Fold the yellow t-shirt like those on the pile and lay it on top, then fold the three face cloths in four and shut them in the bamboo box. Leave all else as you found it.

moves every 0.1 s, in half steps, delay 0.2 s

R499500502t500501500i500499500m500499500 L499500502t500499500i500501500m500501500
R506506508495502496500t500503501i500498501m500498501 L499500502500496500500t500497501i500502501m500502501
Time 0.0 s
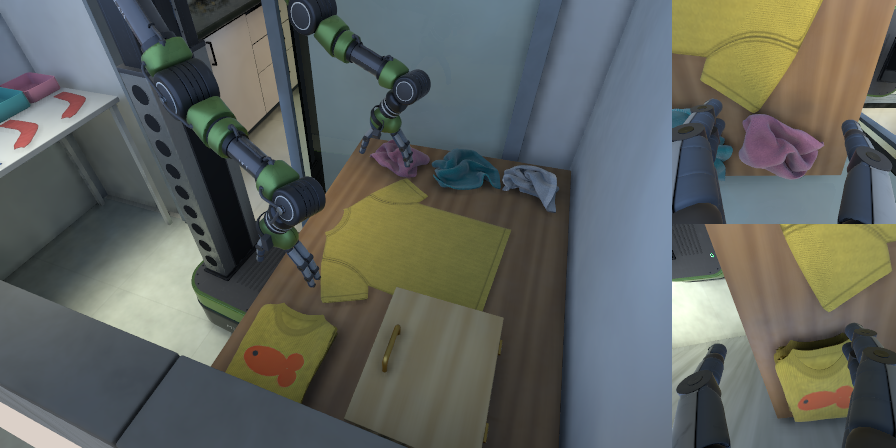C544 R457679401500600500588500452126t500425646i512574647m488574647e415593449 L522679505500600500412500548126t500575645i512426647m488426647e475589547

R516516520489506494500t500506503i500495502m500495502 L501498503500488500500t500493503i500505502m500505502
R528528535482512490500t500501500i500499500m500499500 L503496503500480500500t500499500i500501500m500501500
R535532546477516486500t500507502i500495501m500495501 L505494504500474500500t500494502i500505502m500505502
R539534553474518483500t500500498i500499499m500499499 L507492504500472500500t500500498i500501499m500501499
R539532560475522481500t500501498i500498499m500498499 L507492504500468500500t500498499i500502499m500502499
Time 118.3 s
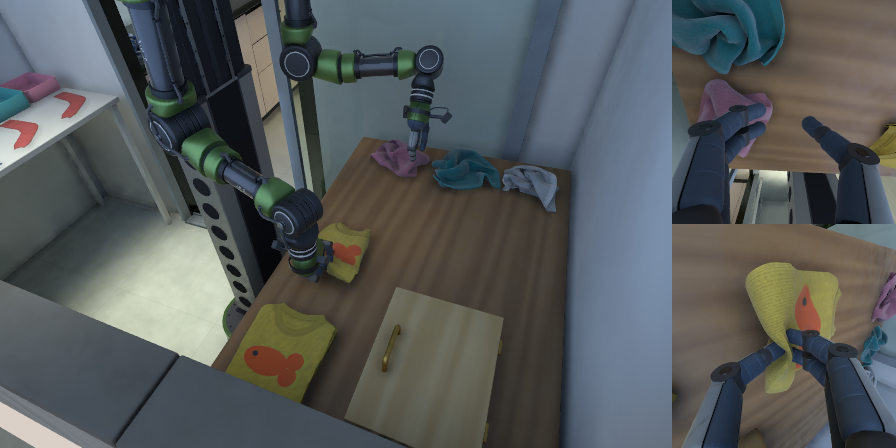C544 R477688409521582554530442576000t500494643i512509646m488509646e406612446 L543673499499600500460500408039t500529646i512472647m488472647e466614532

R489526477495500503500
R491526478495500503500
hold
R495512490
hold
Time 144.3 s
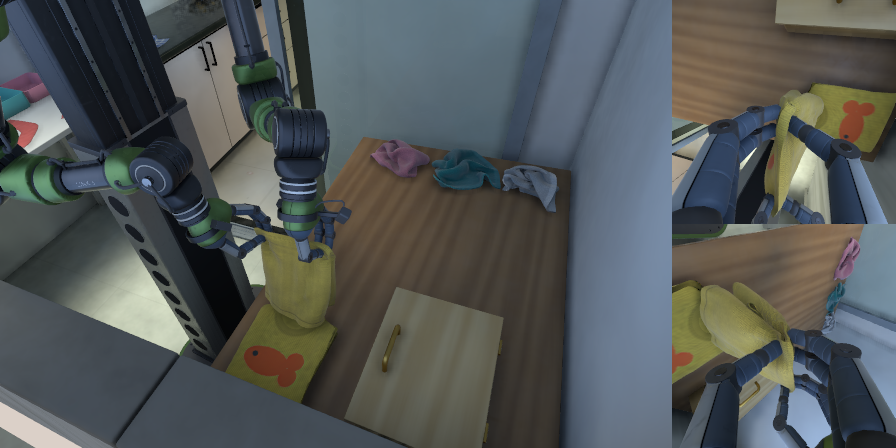C544 R452644394558570541528435571004t500491642i512512646m488512646e339600398 L482643383516597517464522409003t500509643i512489646m488488645e450612467

R496502499500500500500
hold
hold
hold
hold
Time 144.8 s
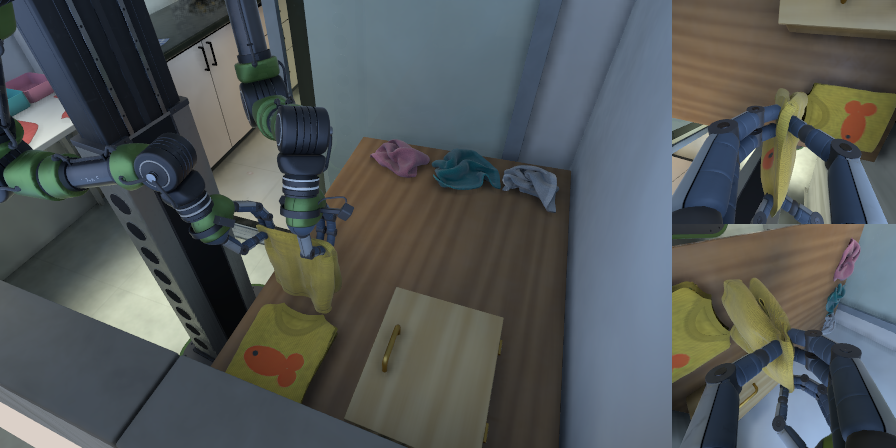C544 R452644395558570541528435571004t500491642i512512646m488512646e340600399 L482644383516597516464521409003t500509643i512489646m488488645e450612467

L501500504
hold
R498502499
hold
hold
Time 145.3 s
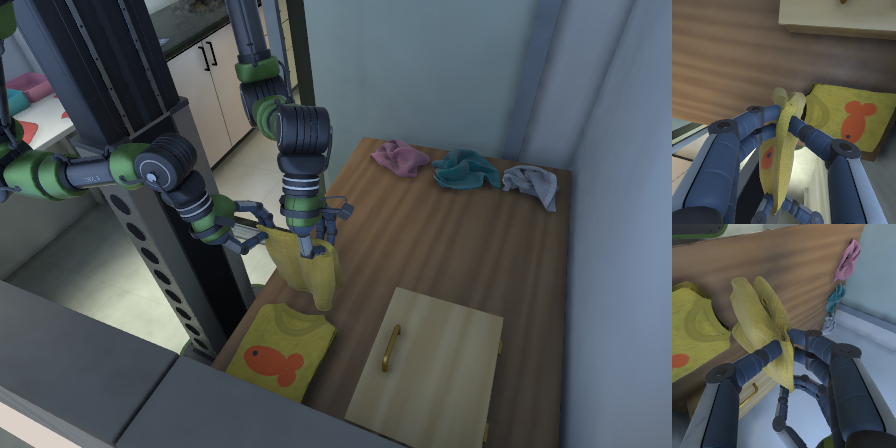C544 R452644395558570541528436571004t500491642i512512646m488512646e340600399 L482643383516597516464521409003t500509643i512489646m488488645e450612467

hold
hold
hold
hold
hold
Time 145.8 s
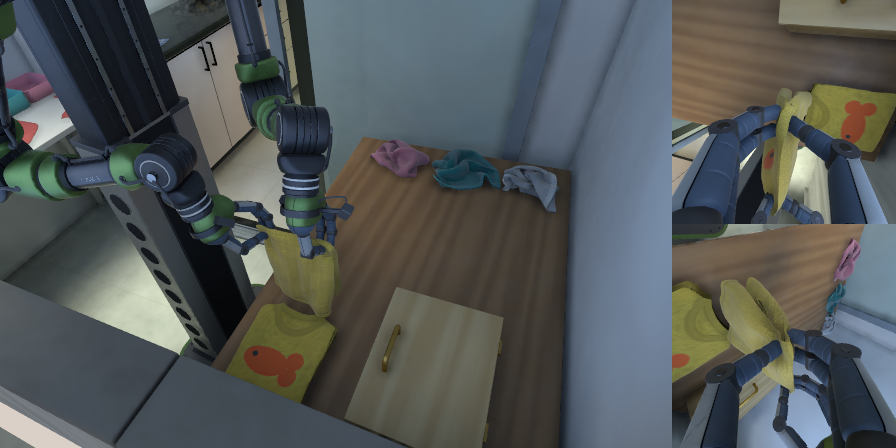C544 R452644395558570541528436571004t500491642i512512646m488512646e340600399 L482643383516597516464521409003t500509643i512489646m488488645e450612467

hold
hold
hold
hold
hold
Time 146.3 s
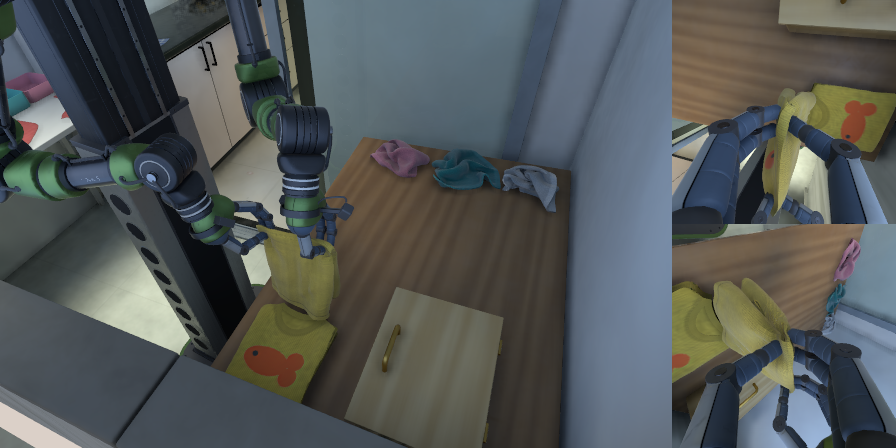C544 R452644395558570541528436571004t500491642i512512646m488512646e340600399 L482643383516597516464521409003t500509643i512489646m488488645e450612467

hold
hold
hold
hold
hold
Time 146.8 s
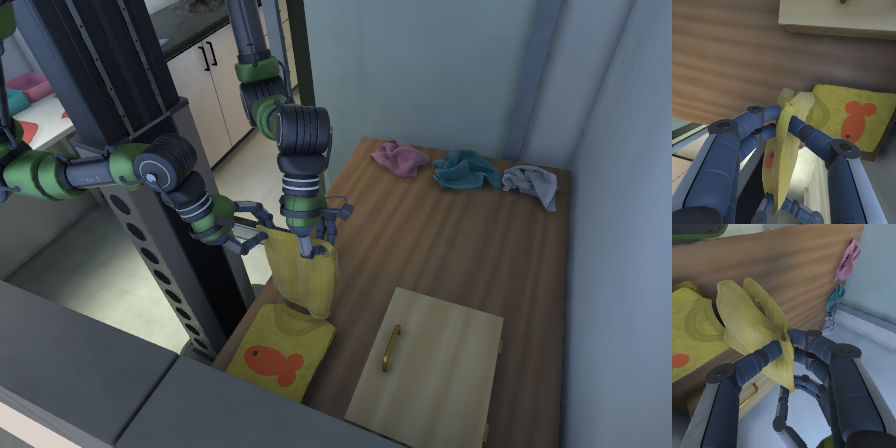C544 R452644395558570541528436571004t500491642i512512646m488512646e340600399 L482643383516597516464521409003t500509643i512489646m488488645e450612467

hold
hold
hold
hold
hold
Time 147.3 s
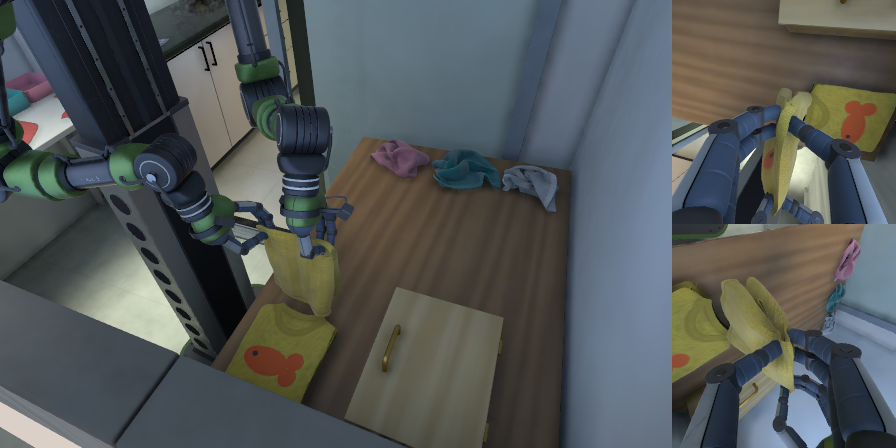C544 R452644395558570541528436571004t500491642i512512646m488512646e340600399 L482643383516597516464521409003t500509643i512489646m488488645e450612467

hold
hold
hold
hold
hold
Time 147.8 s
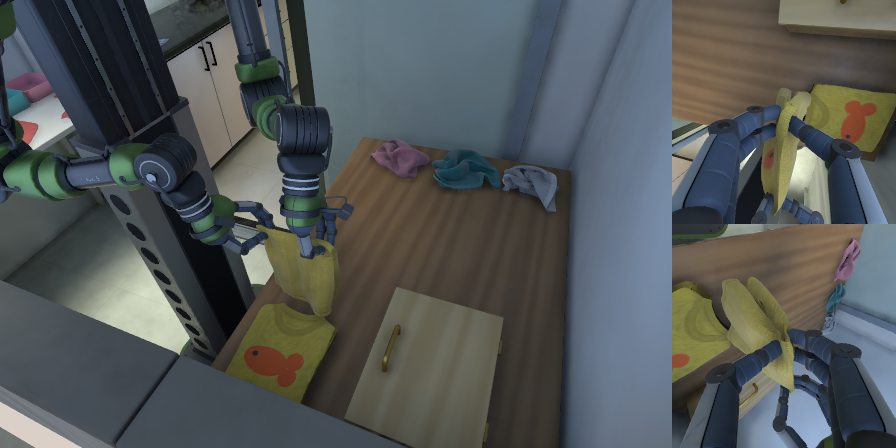C544 R452644395558570541528436571004t500491642i512512646m488512646e340600399 L482643383516597516464521409003t500509643i512489646m488488645e450612467

hold
hold
hold
hold
hold
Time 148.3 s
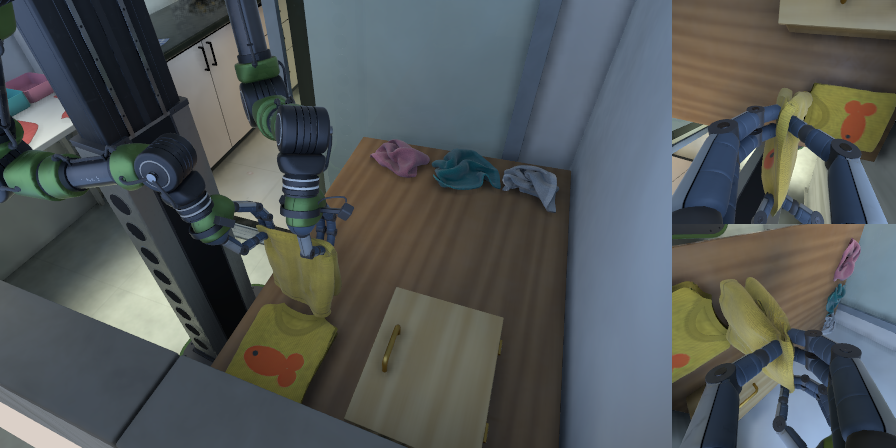C544 R452644395558570541528436571004t500491642i512512646m488512646e340600399 L482643383516597516464521409003t500509643i512489646m488488645e450612467

hold
hold
hold
R501506492497500501500 L501506492498500499500
R500508481493500502500 L500510481496500501500
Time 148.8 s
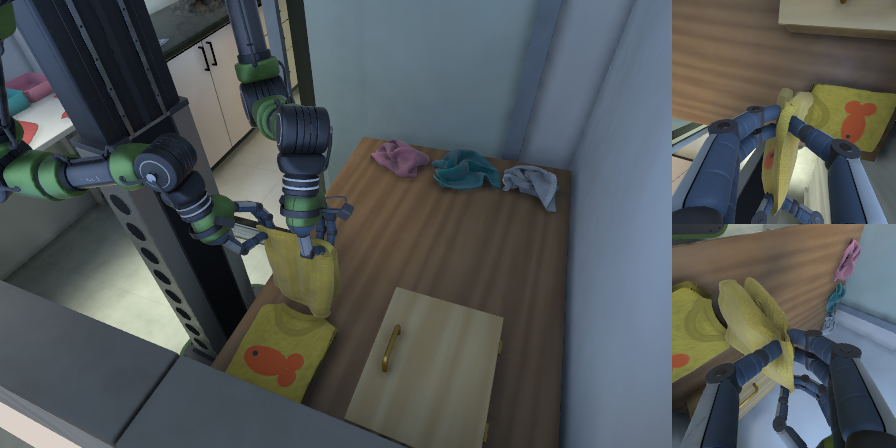C544 R452644395558570541528436571004t500491642i512512646m488512646e340600399 L482643383516597516464521409003t500509643i512489646m488488645e450612467

R501512473490500505500 L499514472494500500500
R500514468488500504500 L500516468493500502500
R498516468488500504500 L498516468493500502500
R496518469488500504500 L498518470493500502500
R496518469487500506500 L495518471492500499500
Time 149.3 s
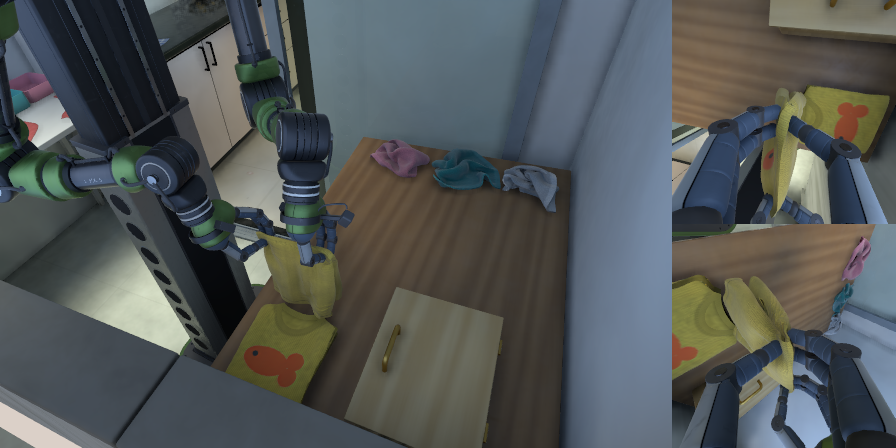C544 R452645390556574537529440575004t500491642i512512646m488512646e342601401 L482645379515598513464518408003t500509643i512489646m488488645e451611465

R493520470487502506500 L493520472492500499500
R493520472485500506500 L491520472491500501500
R490522473485500506500 L491522472493500502500
R488522473485500506500 L491524472492500504500
R488524473485500506500 L491524472492500504500
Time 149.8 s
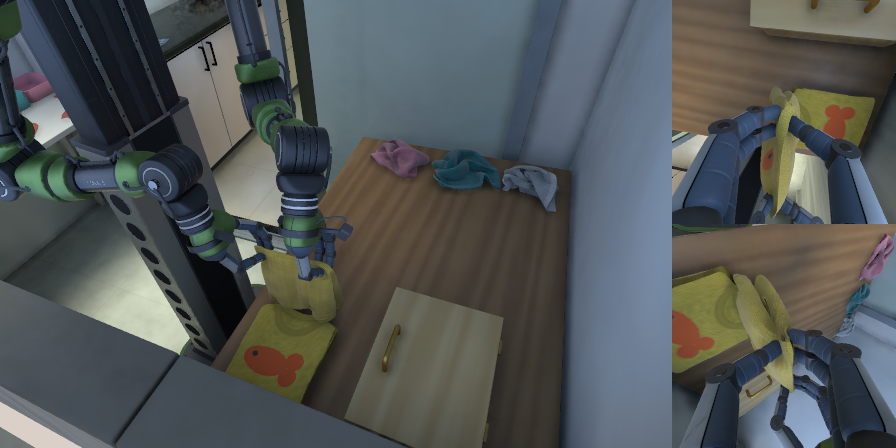C544 R451649384554579530531448580004t500491642i512512646m488512646e343601402 L480649373515599509464513408003t500509643i512489646m488488645e451611464

R488526473485500506500 L490526473492500504500
R488528473484500505500 L488528473492500504500
R487528475484502505500 L488528473491500501500
R487528475484502505500 L486530472491500501500
R487528475485500506500 L486530474491500501500
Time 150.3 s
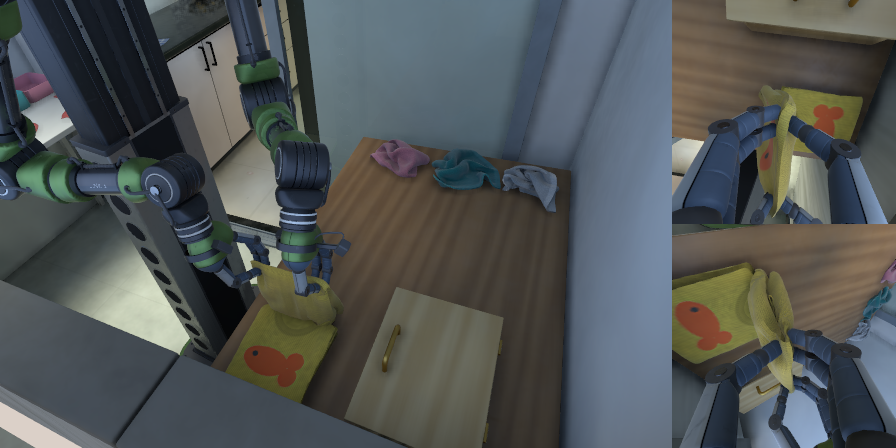C544 R449654379551583522533457584004t500491642i512512646m488512646e343601403 L479654367512599504464508407003t500509643i512489646m488488645e451610462

R486530474485500506500 L486530474492500504500
R486528474485500506500 L487528475492500504500
R486528474485500506500 L488528473492500504500
R486528474488500504500 L488528473491500503500
R486530472488500504500 L488530473491500503500
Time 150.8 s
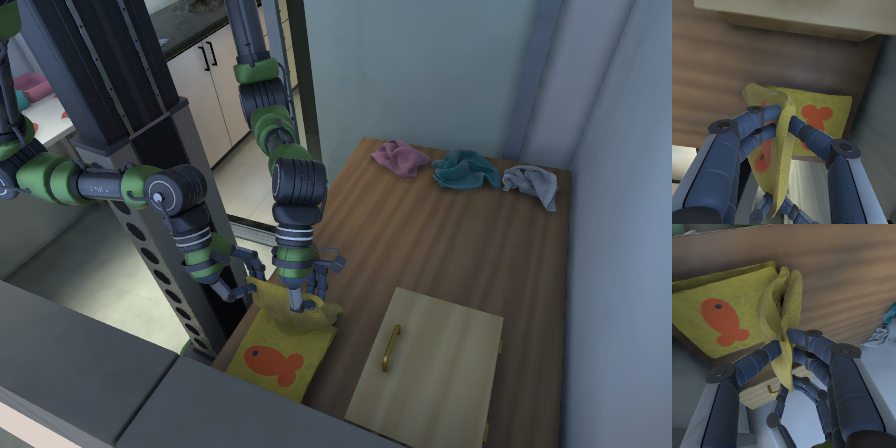C544 R446659373548587514535467588004t500490643i512512646m488512646e343601403 L476659362511599499464503407003t500509643i512489646m488488645e451610461

R486530474488500504500 L486530474491500503500
R486530474487500506500 L486530474491500503500
R487528475488500504500 L486530474491500503500
R486530474486500504500 L486530474491500503500
R486530474486500504500 L486530474491500503500
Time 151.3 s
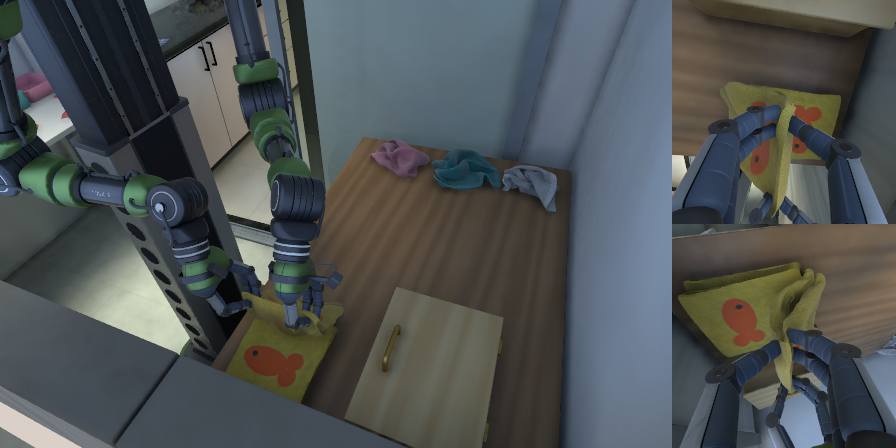C544 R444665368545589507535475590004t500490643i512511646m488511646e343601405 L473664356509599493464497407003t500509643i512489646m488488645e451609459

R485530476488500504500 L487530477491500503500
R489522482491500503500 L491522482
hold
hold
hold
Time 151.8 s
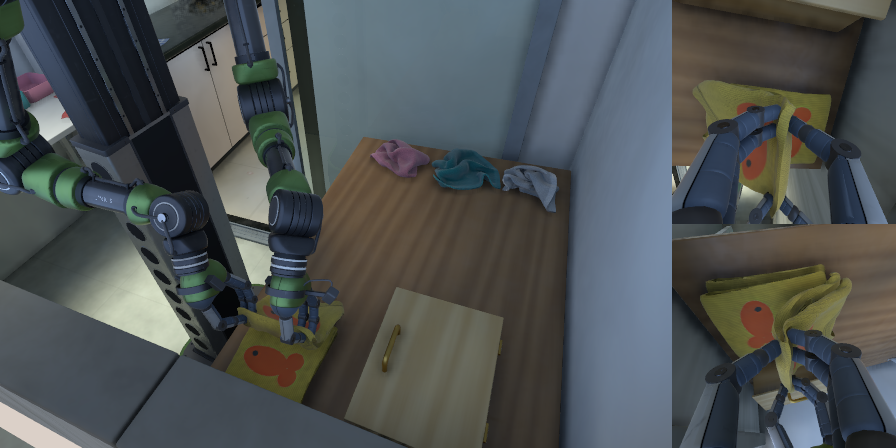C544 R441669364543590502536482592004t500490643i512511646m488511646e343601406 L471669352507599489464492407003t500509643i512489646m488488645e451609458

hold
hold
R496510492497502503500 L496510492497500501500
R492518485492502504500 L493518483495500503500
R489524477490500505500 L489524475492500504500
R487526475488500504500 L488528473492500504500
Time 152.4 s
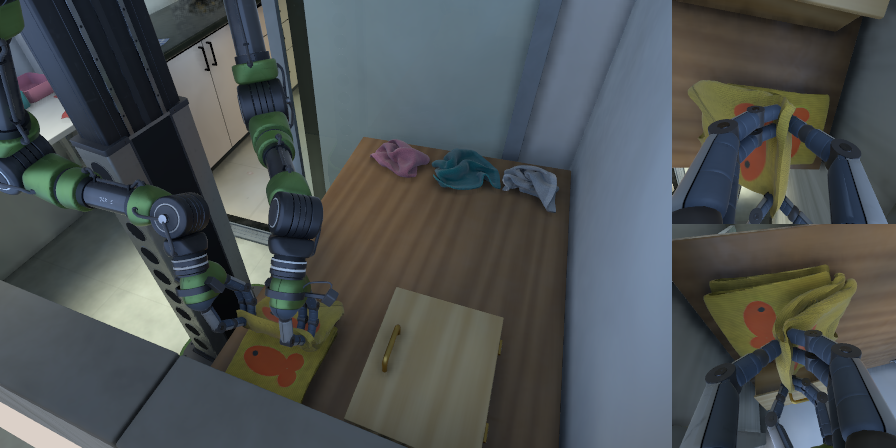C544 R441670362542591499536484592004t500490643i512511646m488511646e344601406 L471670351507599487464491407003t500509643i512489646m488488645e451609457

R486528472488500504500 L488528473492500504500
R487528475488500504500 L487528475493500502500
R487526475490500505500i500488495 L489526475491500501500
R489526477490500505500 L489526477491500501500
R489524477489500502500 L491526478492500504500
